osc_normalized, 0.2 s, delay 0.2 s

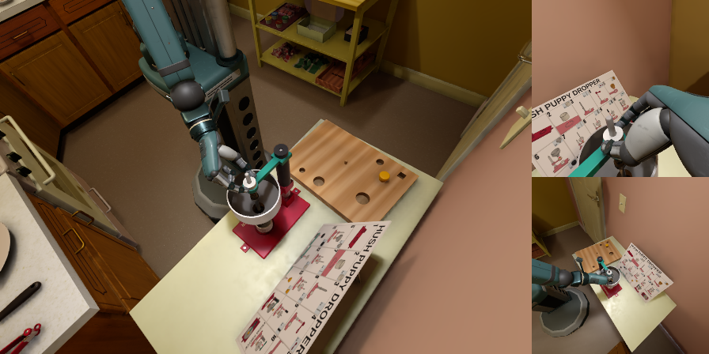R 228 541 280, -30 71 -64, 91 40 2, 12, tips 19 28 124, 15 65 125, 7 45 63. Base. Camera 379 820 788, -31 -43 -85, -68 73 -11

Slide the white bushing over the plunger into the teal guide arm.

[0.000, 0.000, 0.000, 0.000, 0.000, 0.000, 1.00, -0.001, -0.010, 0.007, -0.003, 0.006, 0.006, 0.000, 0.000, -0.007, 0.000, 0.000, 0.000]
